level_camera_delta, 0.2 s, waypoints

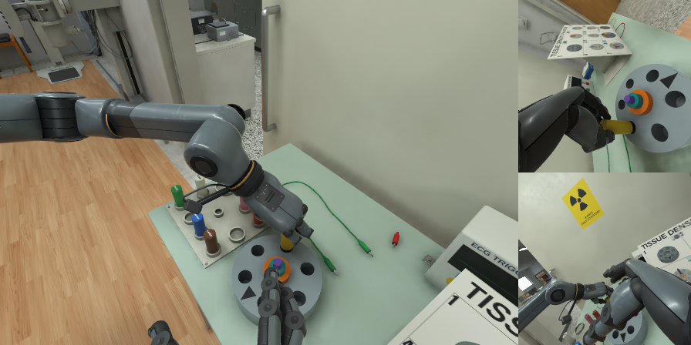R -43 274 101, -29 29 91, 94 -11 33, 96, tips 17 -13 122, 29 106 123, 6 107 125, -18 107 121. L 49 430 310, 28 90 34, -76 -1 65, 18, tips 17 -29 123, 25 -63 124, 6 -64 125, -14 -43 56. Base. Camera 554, -1 67 74, 100 2 0

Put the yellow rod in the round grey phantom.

R500500500 L500506500500499499485t504465484i499517494m500520490r500500500 B500500500
